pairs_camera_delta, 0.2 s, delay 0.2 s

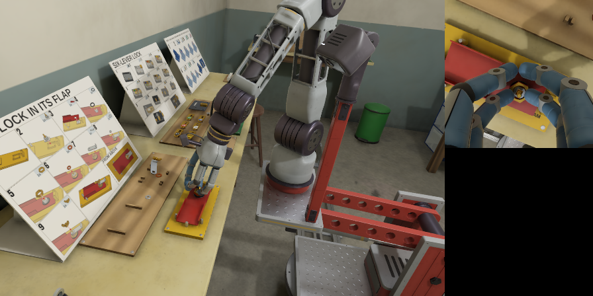R -75 102 805, -41 83 38, -24 -50 83, 0, tips 18 -8 145, 18 8 145, -18 14 147, -18 -14 147. Base. Camera 539, 8 -87 -49

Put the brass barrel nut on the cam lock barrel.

position x=-1 y=-1 z=+4 rotation rx=-1.5 ry=+16.4 rz=+9.3 grip=-1 thumb thumb_x=+0 thumb_y=+4 thumb_z=-2 index index_x=+0 index_y=-7 index_z=-3 middle middle_x=+0 middle_y=-12 middle_z=-5 ring ring_x=+0 ring_y=+14 ring_z=-6 | base forward=+0 left=+0 turn_left=+0.0
